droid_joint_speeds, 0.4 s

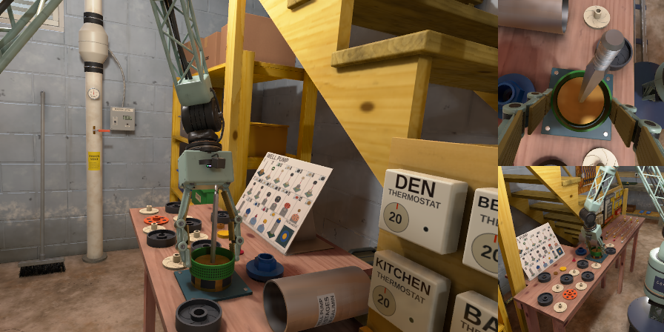R joints 60 29 127 -32 40 147, 187 -505 67, -39 0 -92, 0 100 0, 100. Torso joints 15. Camera -472 -287 386, 90 -41 -15, -40 -91 7

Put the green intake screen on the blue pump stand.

[0.00, 0.10, 0.02, -0.09, -0.10, 0.11, 0.47, 0.000]
